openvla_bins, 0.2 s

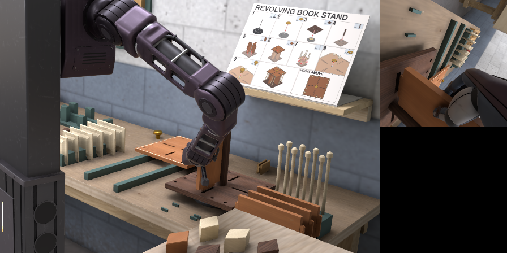R 41 104 1676, 54 16 83, -84 -1 55, 6, tips 12 29 104, 16 49 106, 3 47 106, -10 45 102, -23 42 91. Base. Camera 696, 6 -96 -27

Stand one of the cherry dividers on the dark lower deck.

128 131 129 128 128 128 0 128 128 128 128 128 128 128 128 128 128 129 128 129 127 128 128 128 128
